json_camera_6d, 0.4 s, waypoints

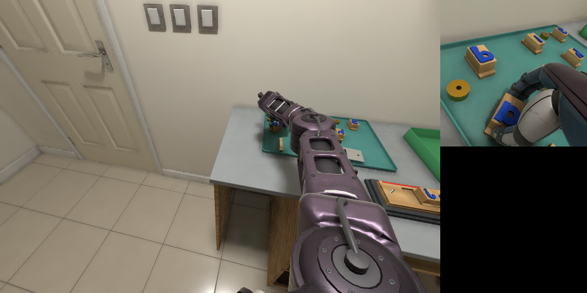R 255 -96 816, -7 48 88, 98 -14 15, 38, tips 13 13 105, 20 64 106, 5 64 105, -8 34 54, -18 33 49. Base. Head -37 43. Camera 517, 0 -73 -68
{"arm": {"position": [0.255, -0.096, 0.816], "rotation": [-0.191, -0.867, 0.461, 0.979, -0.137, 0.148], "gripper": 0.038, "thumb": [0.013, 0.013, 0.105], "index": [0.020, 0.064, 0.106], "middle": [0.005, 0.064, 0.105], "ring": [-0.008, 0.034, 0.054], "little": [-0.018, 0.033, 0.049]}, "base": [0.000, 0.000, 0.000], "head": [-0.649, 0.751]}

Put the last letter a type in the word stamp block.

{"arm": {"position": [0.255, -0.106, 0.806], "rotation": [-0.191, -0.867, 0.461, 0.979, -0.137, 0.148], "gripper": 0.022, "thumb": [0.014, 0.032, 0.101], "index": [0.019, 0.054, 0.103], "middle": [0.005, 0.054, 0.103], "ring": [-0.008, 0.034, 0.051], "little": [-0.017, 0.033, 0.046]}, "base": [0.000, 0.000, 0.000], "head": [-0.649, 0.751]}
